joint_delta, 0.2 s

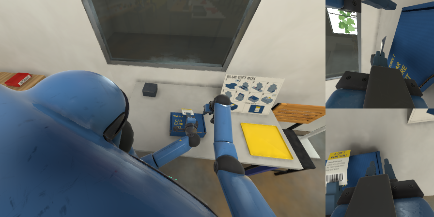R joints -32 44 57 3 -81 -8, 644 149 153, 26 22 -94, 65 -76 0, 27. L joints -21 -7 110 -61 -67 -25, 531 231 166, 73 58 -36, -29 -21 -93, 0. Torso joints 695. Base. Head 43 53. Camera 85 51 833, 44 41 -80, 68 -73 0

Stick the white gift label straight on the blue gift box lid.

L451520466468459549501
